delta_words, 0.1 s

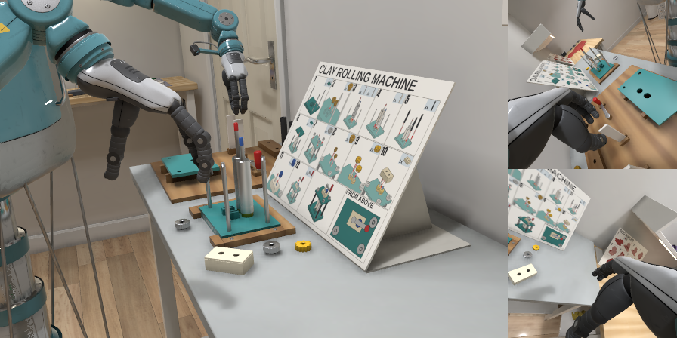R -130 181 620, 0 100 0, 98 0 -18, 96, tips 15 -12 123, 21 106 124, 4 106 125. L -62 246 1344, 0 100 0, -32 0 95, 30, tips 15 -24 125, 24 -69 125, 7 -69 125. Base. Camera 393, -2 29 96, 100 8 0

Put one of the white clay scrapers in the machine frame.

L right 1 down 12 near 3 cw 1 close 1t500500500i500499500m500500500
